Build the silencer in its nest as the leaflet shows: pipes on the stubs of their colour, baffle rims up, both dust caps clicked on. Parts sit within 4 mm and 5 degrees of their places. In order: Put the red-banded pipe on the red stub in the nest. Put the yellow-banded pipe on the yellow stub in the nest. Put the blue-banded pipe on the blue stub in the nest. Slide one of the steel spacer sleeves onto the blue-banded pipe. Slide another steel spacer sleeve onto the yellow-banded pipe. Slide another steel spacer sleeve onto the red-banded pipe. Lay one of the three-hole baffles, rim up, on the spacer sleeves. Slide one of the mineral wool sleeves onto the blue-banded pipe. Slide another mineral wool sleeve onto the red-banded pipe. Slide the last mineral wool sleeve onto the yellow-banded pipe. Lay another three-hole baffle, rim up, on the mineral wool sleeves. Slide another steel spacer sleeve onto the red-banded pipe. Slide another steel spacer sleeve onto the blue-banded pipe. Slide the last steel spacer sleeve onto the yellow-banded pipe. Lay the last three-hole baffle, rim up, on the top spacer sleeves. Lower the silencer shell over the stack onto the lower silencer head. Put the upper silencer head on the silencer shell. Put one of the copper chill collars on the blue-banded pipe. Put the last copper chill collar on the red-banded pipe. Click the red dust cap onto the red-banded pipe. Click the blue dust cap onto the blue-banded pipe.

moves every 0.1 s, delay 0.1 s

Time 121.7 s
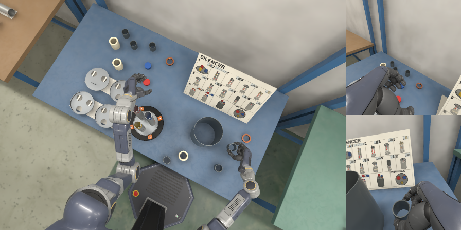C580 R579781259448571547567500574023t515521624i516571625m506545563r490543556l478542551e535747159 L470730327557577530546500411049t515485624i521421625m504421626r487421621l473419609e450744230

R490450507500498501500t501517496i501484496
R490450507i502483496
R488452508
R480459512501498500500e523498501
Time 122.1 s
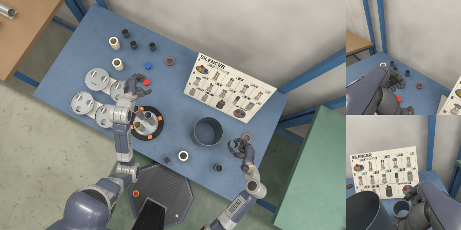C580 R574760262447571546566500575022t515521624i515571625m506545563r490543556l478542551e538747159 L470730327557577530546500411049t515485624i521421625m504421626r487421621l473419609e450744230

R472468517501497500500
R465479520500497500500
R458486522500497500500
R454490521501497500500
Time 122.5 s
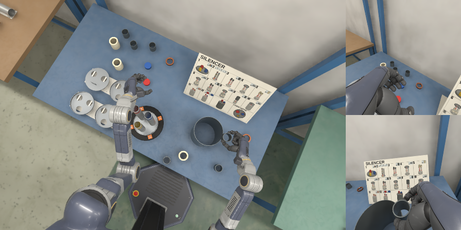C580 R561747270445571544563500578022t515521624i515571625m506545563r490543556l478542551e547746160 L470730327557577530546500411049t515485624i521421625m504421626r487421621l473419609e450744230

R453491518501497501500
R452490514500497501500
R452490511500497500500
R452491509501497500500e510497515
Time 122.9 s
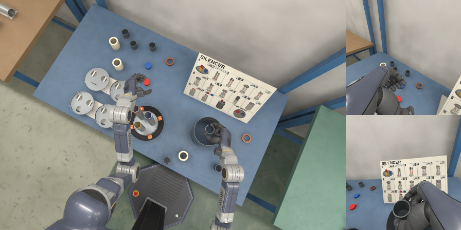C580 R540743278443571541559500581022t515521624i515571625m506545563r490543556l478542551e551746165 L470730327557577530546500411049t515485624i521421625m504421626r487421621l473419609e450744230

R451491506501497500500e509496517
R451490504500497500500e507495520 L499499499
R450490503500497500500e506494524
R451490505500497500500e506492529
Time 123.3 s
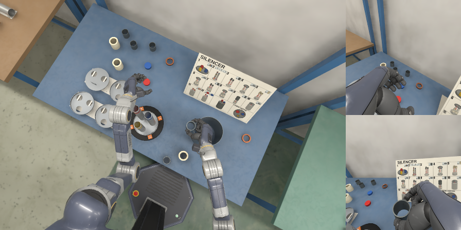C580 R518740281441571539555500583022t515521624i515571625m506545563r490543556l478542551e555744173 L470730327557577530546500411049t515485624i521421625m504421626r487421621l473419609e450744230

R452490508500497501500e505490535
R452490512501497501500e502487540
R453490514501497500500
R453490515500496500500
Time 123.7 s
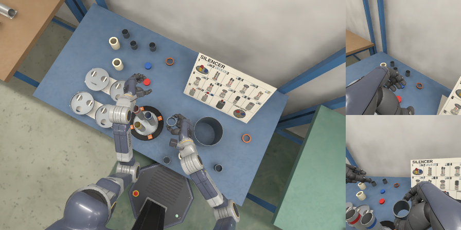C580 R496736286439571536551500586022t515521624i515571625m506545563r490543556l478542551e557739188 L470730327557577530546500411049t515485624i521421625m504421626r487421621l473419609e450744230

R454492515500496500500
R457496513500497500500
R463500511501498501500e485486525
R476507507
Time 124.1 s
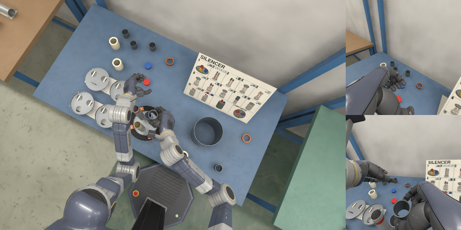C580 R476733293438571533547500588022t515521624i515571625m506545563r490543556l478542551e551732205 L470730327557577530546500411049t515485624i521421625m504421626r487421621l473419609e450744230

R491512502500499500500
R499508499
hold
R501500498
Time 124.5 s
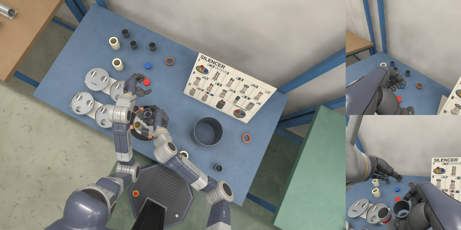C580 R471737295437571532546500589022t515521624i515571625m506545563r490543556l478542551e548731208 L470730327557577530546500411049t515485624i521421625m504421626r487421621l473419609e450744230

hold
hold
hold
R502499498
hold
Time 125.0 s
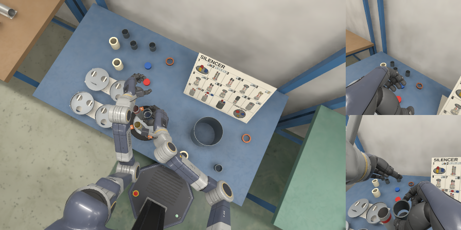C580 R471737295437571532546500589022t515521624i515571625m506545563r490543556l478542551e548731208 L470730327557577530546500411049t515485624i521421625m504421626r487421621l473419609e450744230

hold
R501499499
hold
Rt503517497
R499500499
R498503499500500498500
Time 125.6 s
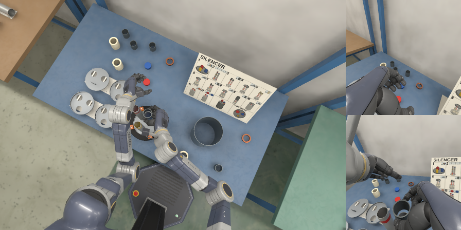C580 R472737295437571532546500589022t515521624i515571625m506545563r490543556l478542551e548731208 L470730327557577530546500411049t515485624i521421625m504421626r487421621l473419609e450744230

R498506499
R499508499
R500513498
R500521498t500517496
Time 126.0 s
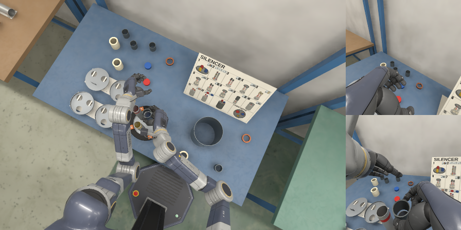C580 R471740295438572532546499589022t516521625i515571625m506545563r490543556l478542551e548731208 L470730327557577530546500411049t515485624i521421625m504421626r487421621l473419609e450744230

R501528499
R501532499
R501533499e500506491
R500533498
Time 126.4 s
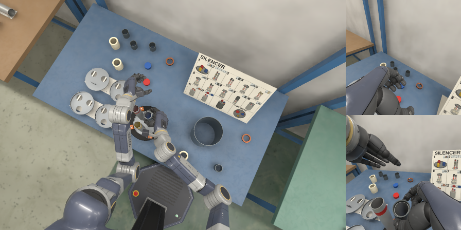C580 R471752295438572532546500589022t515521624i515571625m506545563r490543556l478542551e547735203 L470730327557577530546500411049t515485624i521421625m504421626r487421621l473419609e450744230

R501533498
R500532499
R501532499
R501533498
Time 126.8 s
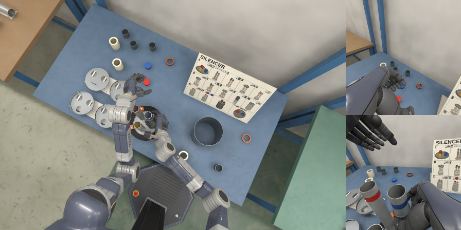C580 R471767295438572532546499589022t515521624i515571625m506545563r490543556l478542551e546737199 L470730327557577530546500411049t515485624i521421625m504421626r487421621l473419609e450744230

R500533499e496501499
R501532499
R501532499
R501533499
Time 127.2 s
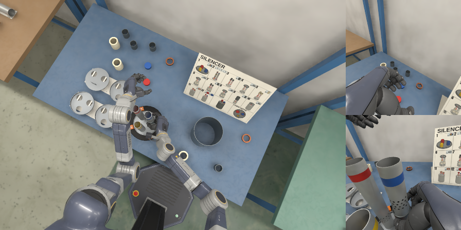C580 R471782295438572532546499589022t515521624i515571625m506545563r490543556l478542551e543738197 L470730327557577530546500411049t515485624i521421625m504421626r487421621l473419609e450744230

R501532499
R500530499
R500524499
R501516499
